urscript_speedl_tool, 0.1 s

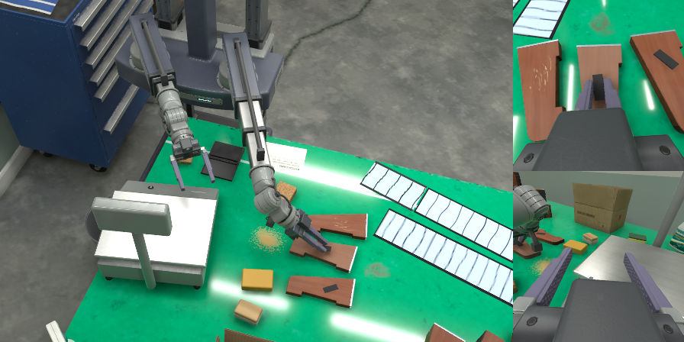R -147 1383 1024, 33 14 -93, -94 0 -33, 80. L 229 1510 889, 71 67 -20, -27 0 -96, 16. Camera 1550, 2 79 61, 100 -2 0

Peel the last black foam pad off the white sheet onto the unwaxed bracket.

speedl(in_tool([0.000, 0.000, 0.000, 0.00, 0.00, 0.00]), a=5) # right
rq_move(0) # right
speedl(in_tool([-0.005, 0.002, 0.010, -0.01, -0.08, -0.03]), a=5) # left
rq_move(76) # left
